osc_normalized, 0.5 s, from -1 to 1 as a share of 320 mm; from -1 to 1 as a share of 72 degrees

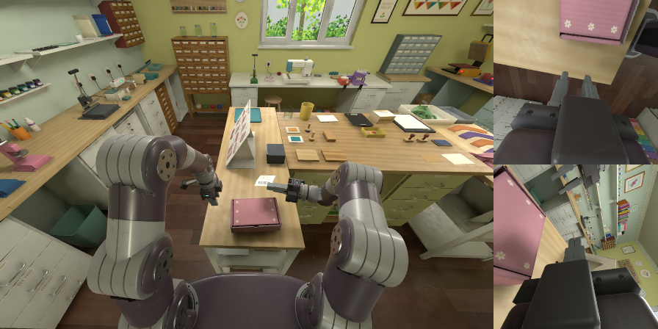R 473 -102 170, 29 96 -7, 20 2 98, 0. L 426 136 141, 6 -7 -100, -100 3 -6, 30. Base. Camera 25 -1 740, 72 0 -70, 0 -100 0

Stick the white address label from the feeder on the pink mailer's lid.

[-0.262, 0.013, -0.079, -0.011, -0.019, 0.227, 1.00, 0.000, 0.000, 0.000, 0.000, 0.000, 0.000, 0.36, 0.000, 0.000, 0.000]
